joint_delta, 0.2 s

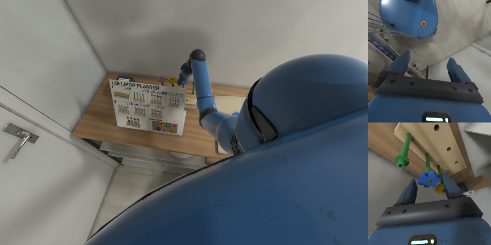R joints 26 32 79 16 -92 -39, 648 -428 170, 41 11 -91, -27 96 0, 67. L joints 0 -52 143 0 -92 0, 137 215 73, 0 0 -100, 0 100 0, 94. Torso joints 715. Base. Camera 84 -38 824, 41 -29 -87, -58 -82 0

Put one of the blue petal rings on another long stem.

R500499504499498501500 L502499500500501498500 B500500500
